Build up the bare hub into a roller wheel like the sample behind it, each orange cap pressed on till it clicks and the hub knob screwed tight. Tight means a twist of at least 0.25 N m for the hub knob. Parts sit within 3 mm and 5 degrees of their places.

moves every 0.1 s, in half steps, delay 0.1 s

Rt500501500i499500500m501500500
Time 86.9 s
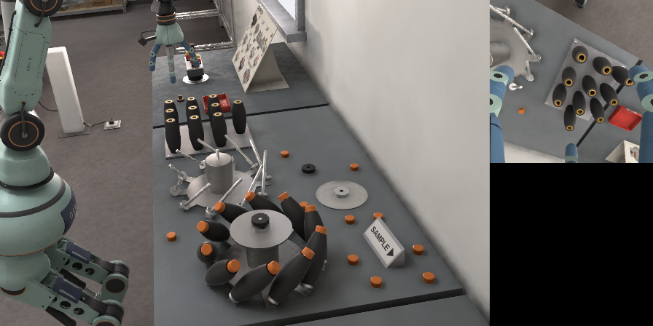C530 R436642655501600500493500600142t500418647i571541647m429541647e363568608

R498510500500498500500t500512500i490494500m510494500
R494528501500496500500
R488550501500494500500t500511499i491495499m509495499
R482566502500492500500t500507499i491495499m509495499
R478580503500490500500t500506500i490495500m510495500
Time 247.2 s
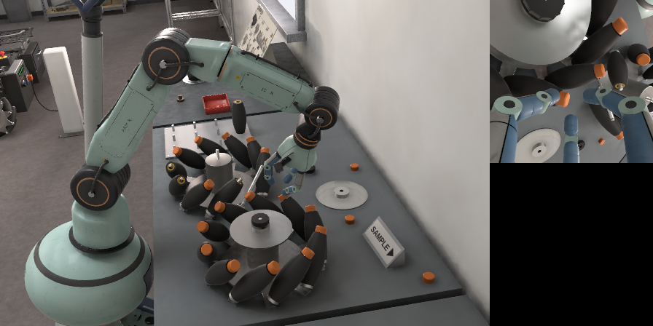C530 R515677532466591523467466588033t500475646i522512646m479512646e455590529

R587514447492500473500
R585514449490500473500
R585514447491500475500
R587518447491500475500
R585520449491500475500
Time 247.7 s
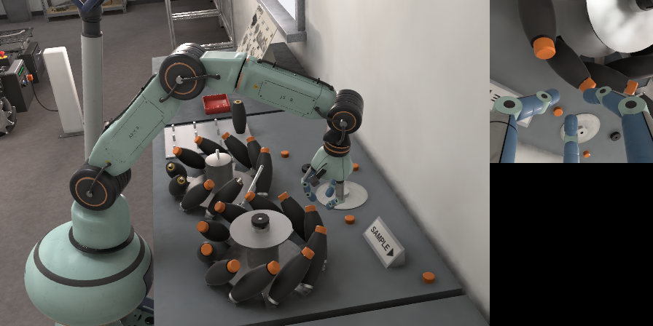C530 R537679519486598516461479590033t500475646i522512646m479512646e464598524

R585522447490500473500
R583524448490500473500
R583524448490500473500
R585528447490498471500
R585530449490498471500
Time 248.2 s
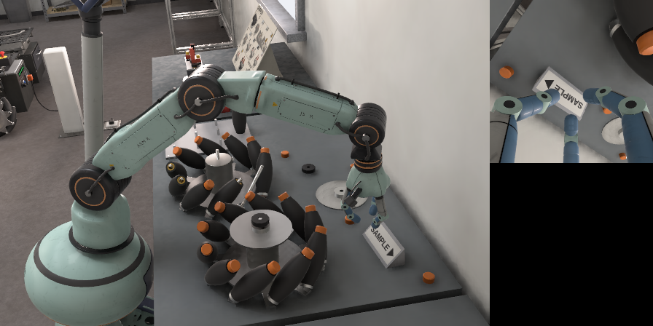C530 R563685503510599508458497591033t500475646i522512646m479512646e474609519

R584534452492498471500
R581538450492500471500
R578544453490500473500
R571546460491500475500
R550542473494500481500
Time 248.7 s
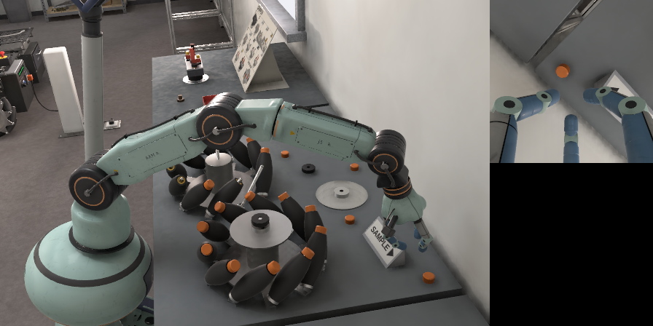C530 R585695489533594500458515590033t500475646i522512646m479512646e482624513

R530536486497500486500
R513520495
hold
hold
R500500500
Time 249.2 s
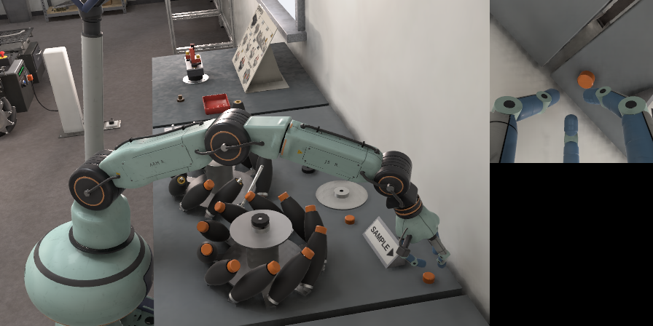C530 R593702485542591498460521589033t500475646i522512646m479512646e485631511

Rt500505500i496498500m503498500
R500500500
R500500500m503498500
R504510499t500505500i496498500m504498500
R510524498i496498500
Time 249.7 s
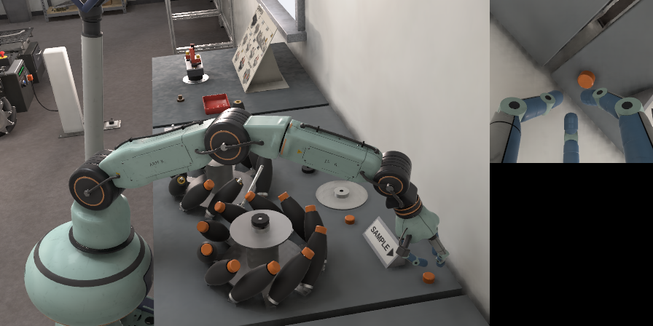C530 R593702485543590498460521589025t500480646i518510646m482510646e485631511

R510530498t500504500i496498500m504498500
R506530499t500505500i496498500m504498500
R502528500i496498500
R500528500t500505500i496498500m504498500
R500518500i496498500m504498500
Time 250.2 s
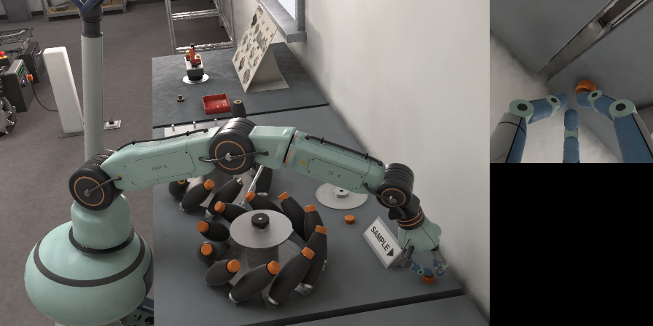C530 R595709485542591498460521589013t500487646i513508647m487508646e487637510

Ri497498500m504498500
Rt500502499i499499500m503498499
Rt500507497i495497497m508496496
Rt500510495i491495494m511494493
R500500500t500508497i492496496m509495495
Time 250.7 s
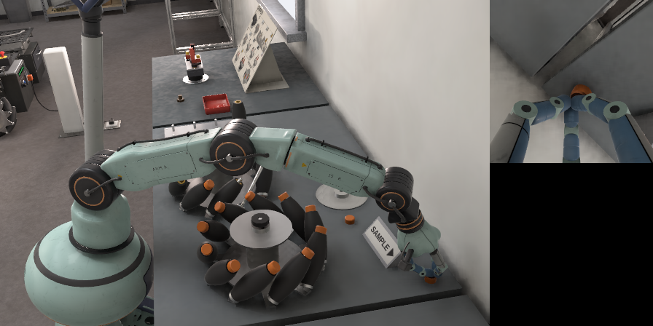C530 R595711485542591498460521589001t500491646i507504645m492505645e487637510

R490500502t500501500i500500501m500499500
R480498502t500499501i502501502m499500501
R472500502t500497501i503501502m498501502
R469500500
R471500500i503501502
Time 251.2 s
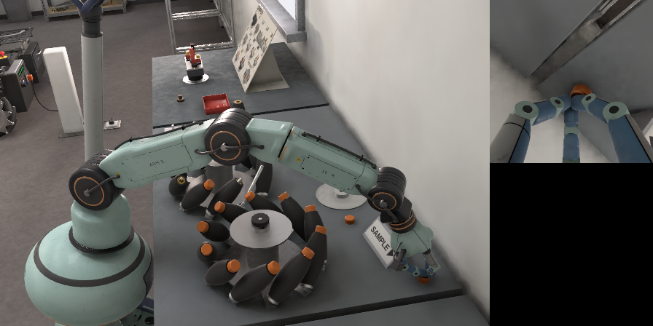C530 R590711485543590498460521589002t500491647i507504645m491505646e485631511

R474500501
R472502502i503502502
R472502502
R472500502i504502502
R472502502i505503503
